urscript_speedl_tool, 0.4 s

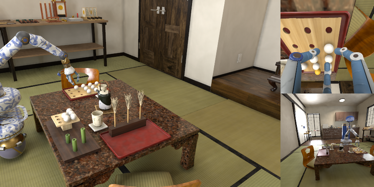R -568 692 1785, 21 97 13, -6 -12 99, 46, tips 0 -31 147, 27 15 147, -27 15 147. Base. Camera 1099, 1 40 91, 100 -2 0

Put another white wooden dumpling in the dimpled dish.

speedl(in_tool([0.002, 0.012, 0.002, 0.00, 0.00, 0.00]), a=5)
rq_move(172)
set_thumb([0.000, 0.000, 0.000])
set_index([0.000, 0.000, 0.000])
set_middle([0.000, 0.000, 0.000])
set_base([0.000, 0.000, 0.000])
